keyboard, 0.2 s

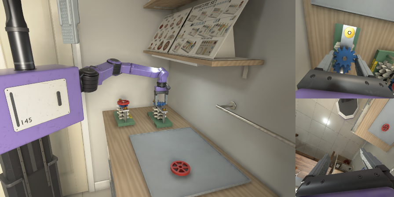R -148 -9 241, 0 100 0, 55 0 84, 94. L 100 416 1205, 0 100 -1, -96 0 -27, 65. Base. Camera 572, 0 30 95, 100 -1 0

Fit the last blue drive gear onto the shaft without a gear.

L> f5 x10
